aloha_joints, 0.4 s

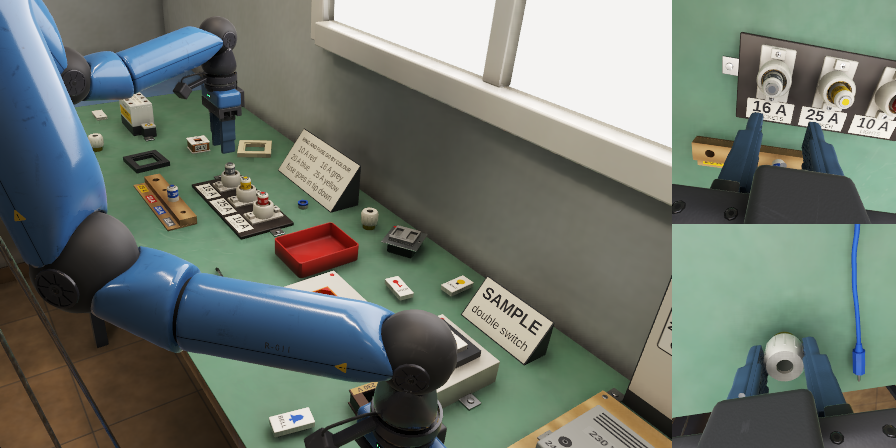R joints 44 8 82 0 -89 -44, 369 -496 41, 0 0 -100, 0 -100 0, 34. L joints 15 19 81 0 -100 -15, 535 337 122, 0 0 -100, -1 -100 0, 38. Torso joints 845. Base. Camera 73 -800 635, 48 72 -50, 84 -53 4
[0.261, 0.324, 1.422, 0.001, -1.742, -0.267, 0.40, 0.770, 0.134, 1.428, -0.001, -1.561, -0.770, 0.36, 0.845, 0.000, 0.000, 0.000]

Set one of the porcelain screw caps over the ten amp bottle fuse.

[0.262, 0.324, 1.420, 0.001, -1.742, -0.267, 0.40, 0.714, 0.089, 1.714, 0.000, -1.799, -1.162, 0.00, 0.845, 0.000, 0.000, 0.000]
